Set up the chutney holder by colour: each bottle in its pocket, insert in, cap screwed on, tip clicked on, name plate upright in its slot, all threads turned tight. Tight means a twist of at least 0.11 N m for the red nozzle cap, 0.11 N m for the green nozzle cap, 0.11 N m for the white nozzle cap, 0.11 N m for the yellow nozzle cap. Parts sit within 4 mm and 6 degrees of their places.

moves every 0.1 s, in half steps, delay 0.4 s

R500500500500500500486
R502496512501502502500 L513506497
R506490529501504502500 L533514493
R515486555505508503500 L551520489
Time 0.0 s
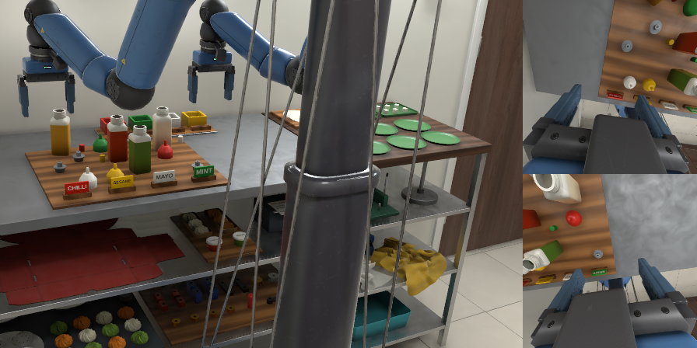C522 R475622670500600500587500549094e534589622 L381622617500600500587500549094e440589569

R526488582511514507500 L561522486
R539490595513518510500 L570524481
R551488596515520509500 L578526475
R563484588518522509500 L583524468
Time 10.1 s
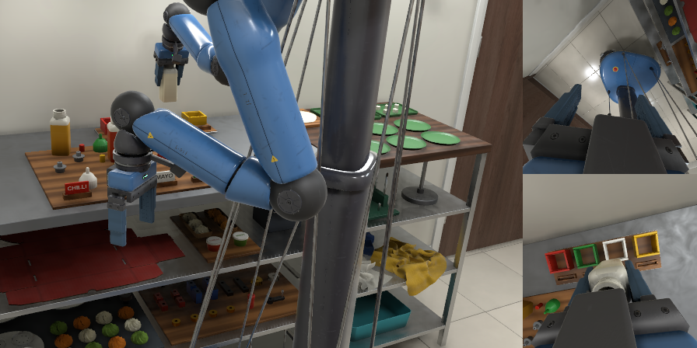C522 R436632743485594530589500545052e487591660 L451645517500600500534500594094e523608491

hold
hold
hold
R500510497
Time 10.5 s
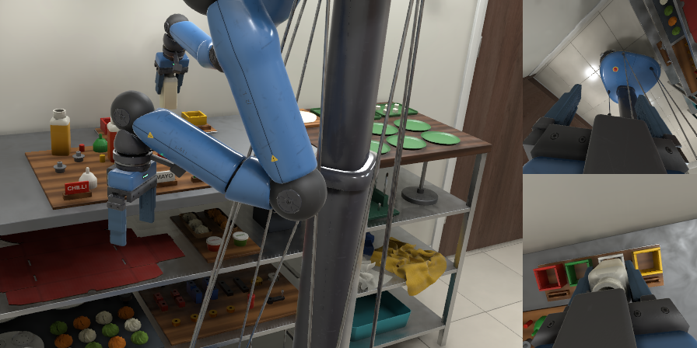C522 R435641749484594530589500545052e486589663 L451645517500600500534500594094e523608491

R500522497
R500532497
R502538499
R502540499
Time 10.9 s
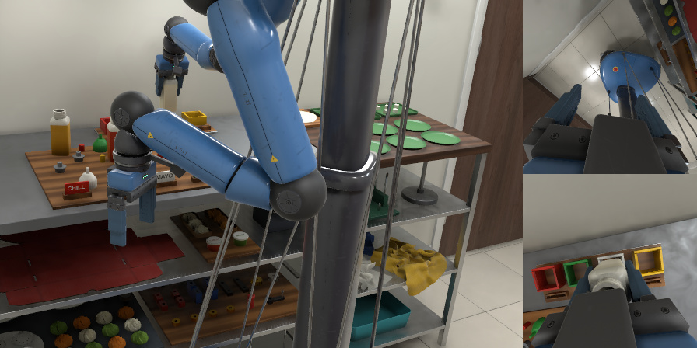C522 R435642749484594531589500545052e486589662 L451645517500600500534500594094e523608491

R500538500
R500528500
R499516498
hold
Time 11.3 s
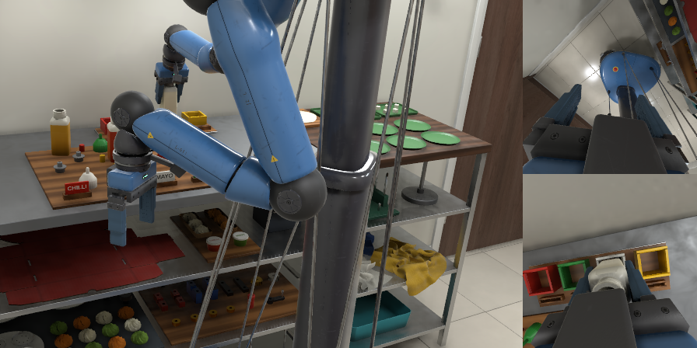C522 R435650748484594530589500545052e486589662 L451645517500600500534500594094e523608491

hold
R502500499
hold
R502502499500500500514
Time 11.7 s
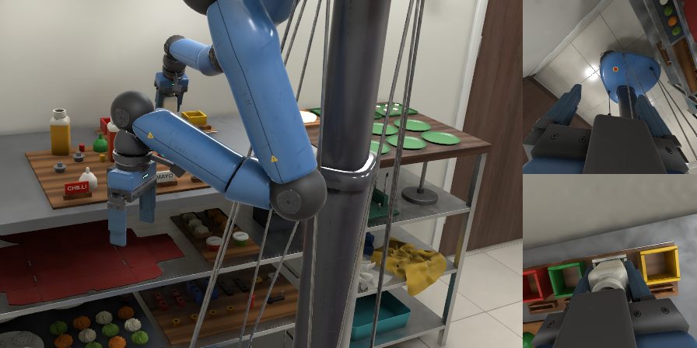C522 R435656749484594531589500545052e486588663 L451645517500600500534500594094e523608491

hold
hold
hold
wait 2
R500494500
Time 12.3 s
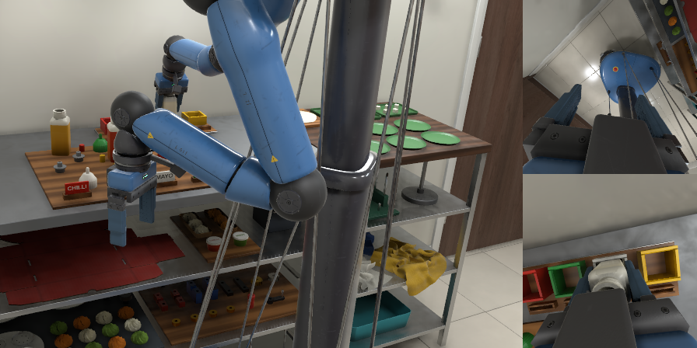C522 R435656748484594531589500546052e486589663 L451645516500600500534500594094e523608491

R500478500
R500458500
R501430494
R500410484501500502500
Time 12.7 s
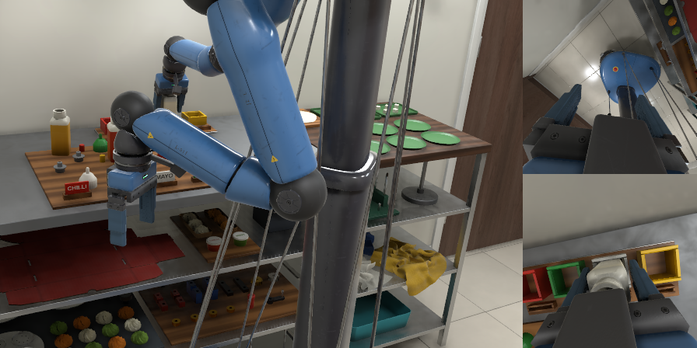C522 R435656748484594531589500545066e486589663 L451645517500600500534500594094e523608491

R497414459503500500500
R494430433503500500503
R483448410504500502500
R474462397504502502500
